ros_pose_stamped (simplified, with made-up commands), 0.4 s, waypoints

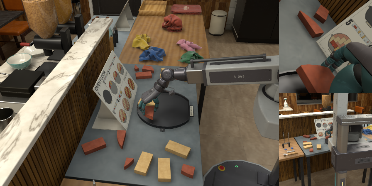R 652 90 865, 0 1 -100, 79 62 1, 51, tips 15 14 122, 24 80 123, 6 81 123, -8 28 65, -16 30 56. Base. Camera 311 1068 1745, 30 -75 -59, -93 -36 -2
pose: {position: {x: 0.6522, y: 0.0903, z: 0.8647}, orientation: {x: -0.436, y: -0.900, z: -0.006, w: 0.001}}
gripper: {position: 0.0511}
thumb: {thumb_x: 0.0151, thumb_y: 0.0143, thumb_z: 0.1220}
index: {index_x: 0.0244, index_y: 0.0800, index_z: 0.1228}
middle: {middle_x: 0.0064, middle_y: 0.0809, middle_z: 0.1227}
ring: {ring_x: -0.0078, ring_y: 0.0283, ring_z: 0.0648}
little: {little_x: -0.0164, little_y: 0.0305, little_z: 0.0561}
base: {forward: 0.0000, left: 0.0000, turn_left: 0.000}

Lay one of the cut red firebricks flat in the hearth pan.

pose: {position: {x: 0.6504, y: 0.0904, z: 0.8623}, orientation: {x: -0.442, y: -0.897, z: -0.004, w: 0.002}}
gripper: {position: 0.0363}
thumb: {thumb_x: 0.0163, thumb_y: 0.0380, thumb_z: 0.1169}
index: {index_x: 0.0228, index_y: 0.0698, index_z: 0.1221}
middle: {middle_x: 0.0062, middle_y: 0.0669, middle_z: 0.1196}
ring: {ring_x: -0.0080, ring_y: 0.0284, ring_z: 0.0632}
little: {little_x: -0.0160, little_y: 0.0304, little_z: 0.0568}
base: {forward: 0.0001, left: 0.0001, turn_left: 0.000}
